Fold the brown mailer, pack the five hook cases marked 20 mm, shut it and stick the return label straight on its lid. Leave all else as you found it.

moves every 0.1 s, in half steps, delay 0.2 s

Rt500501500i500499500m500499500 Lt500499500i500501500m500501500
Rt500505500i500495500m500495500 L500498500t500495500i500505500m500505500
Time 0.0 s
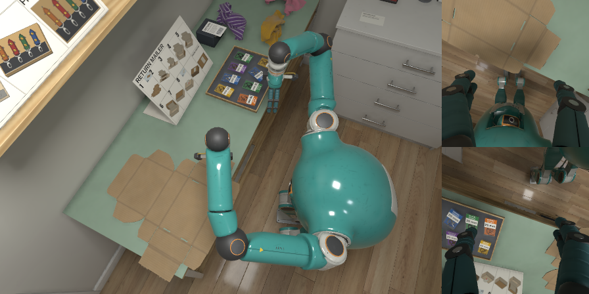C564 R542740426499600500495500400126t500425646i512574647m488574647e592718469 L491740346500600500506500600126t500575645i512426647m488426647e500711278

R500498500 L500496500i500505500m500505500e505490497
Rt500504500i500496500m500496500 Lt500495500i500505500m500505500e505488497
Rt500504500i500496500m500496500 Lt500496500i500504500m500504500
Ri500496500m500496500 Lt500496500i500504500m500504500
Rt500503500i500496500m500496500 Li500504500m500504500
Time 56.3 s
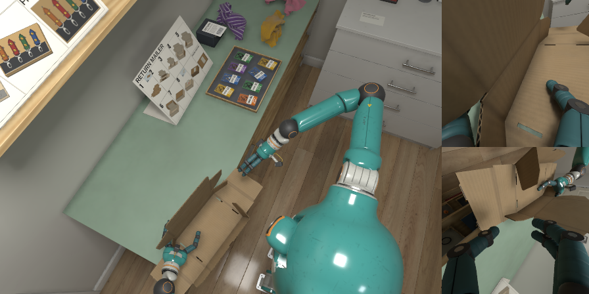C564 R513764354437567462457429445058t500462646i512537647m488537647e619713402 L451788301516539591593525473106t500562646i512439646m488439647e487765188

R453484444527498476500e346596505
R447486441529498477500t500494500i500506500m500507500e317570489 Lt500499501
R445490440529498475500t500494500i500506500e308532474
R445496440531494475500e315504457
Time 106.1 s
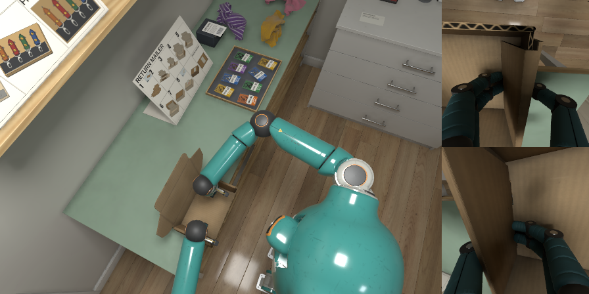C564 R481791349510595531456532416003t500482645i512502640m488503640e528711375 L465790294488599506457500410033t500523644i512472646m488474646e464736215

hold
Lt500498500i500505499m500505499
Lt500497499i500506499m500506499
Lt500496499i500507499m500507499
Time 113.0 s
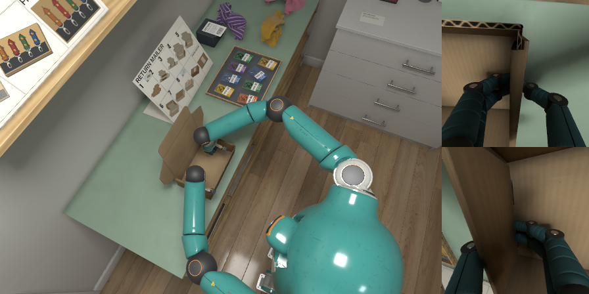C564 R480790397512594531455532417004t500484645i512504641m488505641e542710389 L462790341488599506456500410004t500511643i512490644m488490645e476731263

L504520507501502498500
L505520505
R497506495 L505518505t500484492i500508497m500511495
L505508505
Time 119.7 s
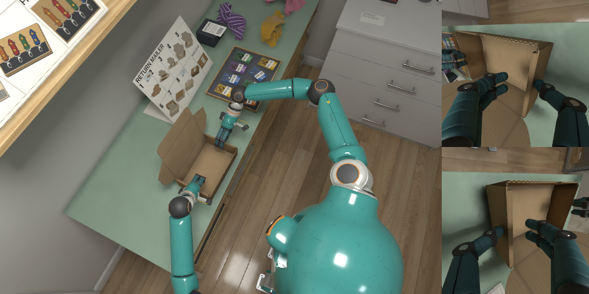C564 R490774391466581452464442427035t500472645i512524646m488524646e581710405 L467772341514580558462558428042t500540645i512480646m488480646e469743235

L501502502
R503502503t500500499i500503500m500503500 L499500496t500495500i500496500m500496500
R507500512t500494501i500508501m500508501 L495496488t500497500i500489501m500489501
R508496517t500489501i500511501m500511501 L492494483t500499500i500485501m500485501
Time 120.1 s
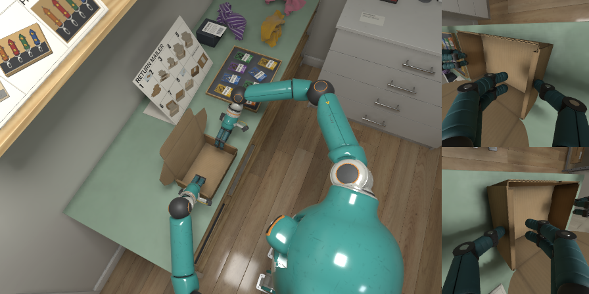C564 R490775391466581452464442427033t500474645i512524646m488524646e581711405 L467772341514580558462559428042t500539645i512480646m488480646e469743235

R508488519t500490501 L492490483
R508470517 L496478491i500493500m500493500
R506450516 L501464498
R506440516 L502458501
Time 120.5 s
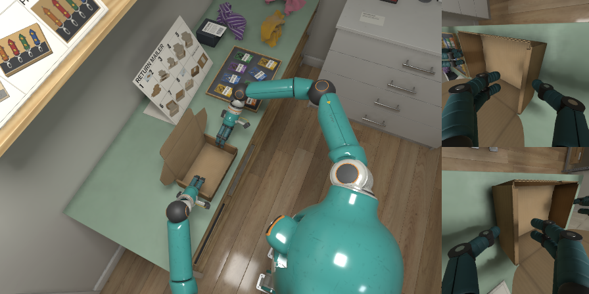C564 R492772395466581452464441428053t500464646i512535647m488535647e582710405 L466769338515580558463559429054t500537645i512465647m488466647e468743232

R507444514m500501500e506470500 L502464501
R504466509 L500478500
Rt500504500i500496500m500496500 Lt500496500i500504500m500504500
R499502498i500497500m500497500 L499500504t500495500i500505500m500505500
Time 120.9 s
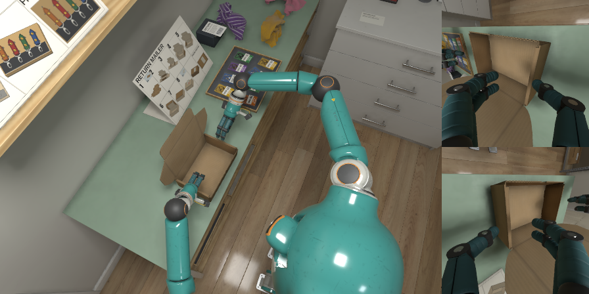C564 R493761398465581452464441428055t500463646i512535647m488536647e584704405 L466762338515580558462559429056t500537645i512464647m488464647e466739233

R497502495t500510498i500492499m500492499 L502502507t500492500i500509500m500509500
R495502495t500505500i500495500m500495500 L504502507t500496500i500505500m500505500
R498502493t500508500i500492500m500492500 L503504505t500492500i500508500m500508500
R498502493t500502500i500499500m500499500 L503504505t500490500i500505500m500505500
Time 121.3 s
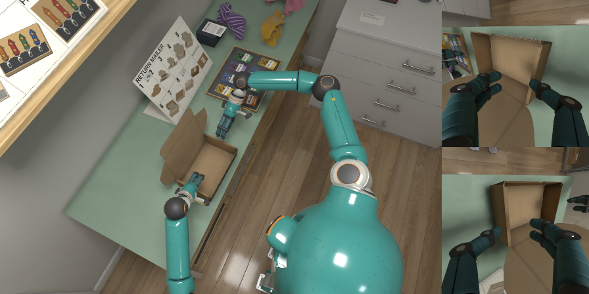C564 R493761397466581452464441428041t500471645i512529646m488529646e583704405 L467762339515580558462559428042t500530645i512471647m488471647e467739234

R498504493t500507499i500494499m500495499 L503504505t500489500i500508500m500508500
R498504493t500502500i500497500m500497500 L502502507t500492500i500508500m500508500
R497504495t500503500i500495500m500496500 L502502507t500496499i500505499m500505499
R497502495t500503501i500496501m500496501 L505502505t500498500i500503500m500503500
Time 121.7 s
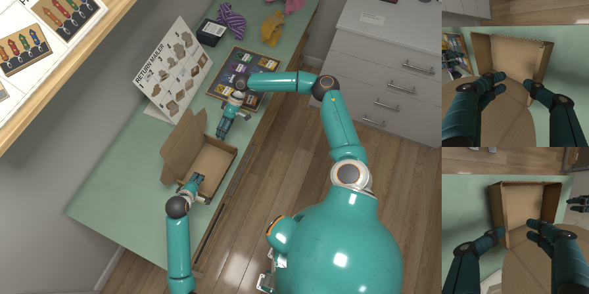C564 R492762396466581452464441428030t500477645i512524646m488525646e583705405 L467763340515580558463559428023t500519645i512479647m488479647e467739235

R497502495i500495500m500496500 L503502505t500496500i500505500m500505500
Rt500504500i500495500m500496500
Rt500505500i500494500m500495500 Lt500496500i500505500m500505500
R500500500t500505500i500495500m500495500 L500500500t500496500i500505500m500505500
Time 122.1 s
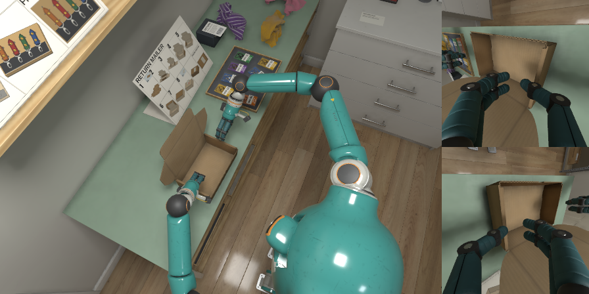C564 R492762395466581452464441428023t500480645i512519647m488520646e583705405 L468763341515580558462559429013t500515645i512484647m488485647e467739236

Rt500504500i500495500m500495500 Lt500496500i500505500m500505500
Rt500505500i500495500m500495500 Lt500496500i500505500m500505500
Rt500505500i500495500m500495500 Lt500496501i500505500m500505500
Rt500505500i500495500m500495500 L502500501t500496501i500505500m500505500
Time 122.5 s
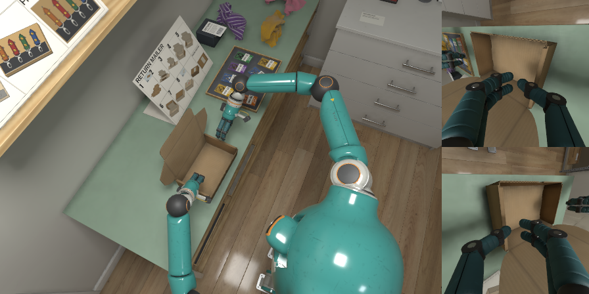C564 R492762395466581452464441428011t500485645i512513647m488515646e583705405 L468763341515580558462559429003t500511645i512490647m488490647e467739236

R502498499t500505500i500494500m500495500 L502500499t500496500i500505500m500504500
Rt500505500i500494500m500495500 L502500499t500491496i500507497m500507497
R500500500t500505500m500495500 Lt500483491i500513494m500514494
Rt500502500i500499500m500497500 Lt500478487i500517491m500518491
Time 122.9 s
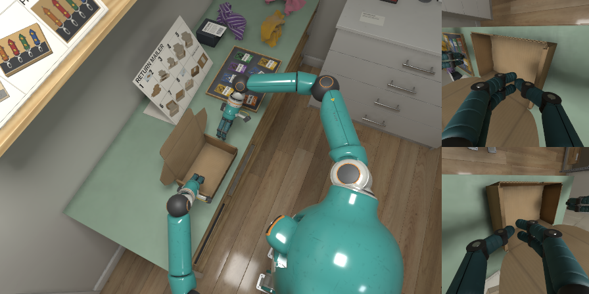C564 R492762395465581452464441428000t500492645i512507647m488509647e583705405 L468763341515580558462559429000t500506645i512496646m488495646e467739236

Rt500506497i500494497m500495498
R500512485500502500500t500514493i500487494m500489495 L500516500500502500500t500483489m500514492
R498536460500508500500t500521488i500482491m500484492 L500546500500508500500t500485492i500513494m500513494
R499552456500508500500t500520488i500483491m500485492 L500560500500508500500t500484491i500513493m500513493
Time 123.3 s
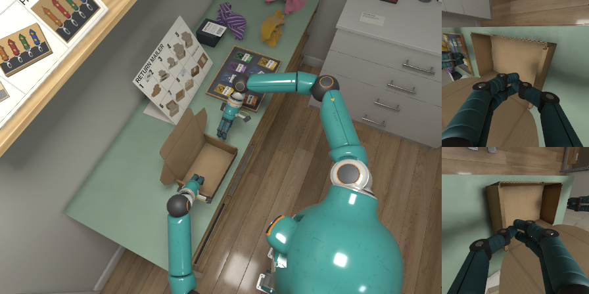C564 R492763394465581452463441428000t500496644i512503646m488504646e583705405 L468764341515580558462559429000t500502643i512498645m488498645e467740236

R500550477 L498548501500504500500t500485491
R502540494t500517490i500485492m500487493 L498532501t500488493i500510495m500511495
R502532501t500517489m500486493 L500528500t500487493i500511495
R500526500 L501528498t500486492i500513494m500513494
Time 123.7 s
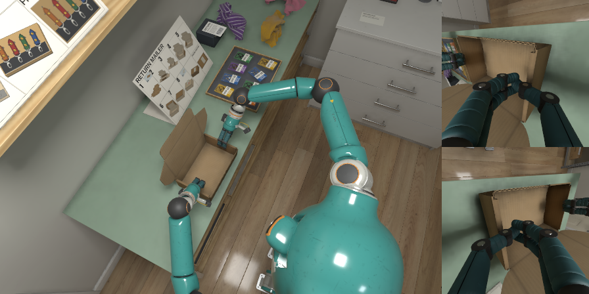C564 R491773388463580453461441429000t500499643i512502645m488503645e584709405 L468774341517580558459559431000t500501643i512498645m488498645e469744235

R500528500t500514491m500487493 L500530500t500489493i500512494m500512494
R502526501m500486493 L500528500t500495498i500509496m500509496
Lt500494497i500511495m500510495
Lt500494497m500511495
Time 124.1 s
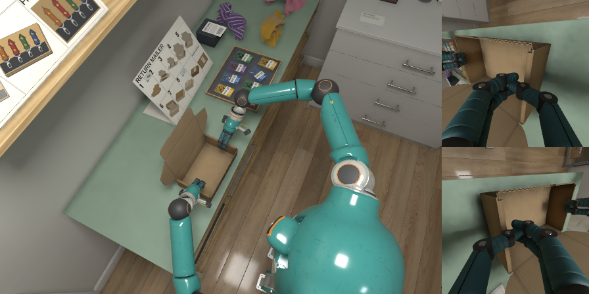C564 R491774388462580454461441429000t500504640i512502645m488503645e584710405 L468775341517579558459559431000t500497641i512497646m488497646e470745235

Lt500497499i500509496m500509496
Rt500510494
hold
R501522498t500509494m500487493 Lt500499499i500509496m500509496
Rt500508495i500486493m500488494 Lt500500499i500508497m500508497
Lt500499499i500509496m500509496
Rt500509495m500487494 Lt500496498i500511495m500511495
